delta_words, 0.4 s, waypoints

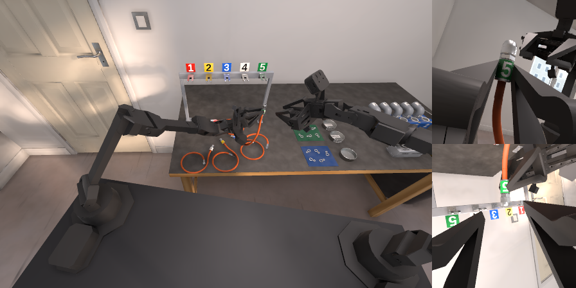R 220 375 477, -58 45 68, -73 8 -68, 40. L 168 424 527, 87 -50 -5, -13 -12 -99, 14. Camera 1504, 0 75 66, 100 0 0

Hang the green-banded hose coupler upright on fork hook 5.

R left 16 down 2 away 10 tipaway 2 ccw 1 tipleft 1 open 1 L right 7 up 3 near 18 tipaway 10 ccw 6 tipright 5 close 5
